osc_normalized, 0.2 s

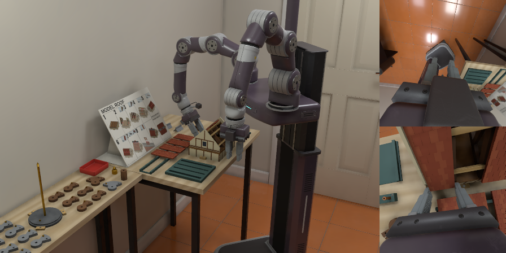R 226 -353 55, -38 41 -83, 71 71 3, 57. L 331 345 259, -3 -2 -100, 68 -73 -1, 28. Base. Camera 916 1660 948, -28 -88 -37, -95 30 0

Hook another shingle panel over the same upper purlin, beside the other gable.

[0.001, -0.002, -0.005, 0.000, 0.000, 0.000, -0.42, 0.000, 0.000, 0.000, 0.000, 0.000, 0.000, 0.39, 0.000, 0.000, 0.000]
